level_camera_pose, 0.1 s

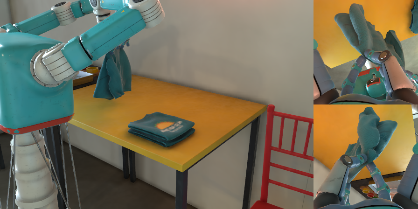R -197 254 1289, 8 98 17, -91 0 40, 2, tips 0 -6 123, 97 0 107, 0 9 122, -63 0 124. L -171 255 1431, -7 97 -21, 96 0 -29, 1, tips 0 6 123, 94 0 109, 0 -8 121, -48 0 123. Base. Camera 534, 0 36 93, 100 1 0
R451564572508598517409500540002t500500500i500500500m500500500r500500500 L457564608493597479596500471001t500500500i500500500m500500500r500500500 B500500500

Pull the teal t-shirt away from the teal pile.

R450563574507598517408500539000t500503499i500500501m500495498 L456564609494597478596500473000t500497498i502500498m500505497 B500501487
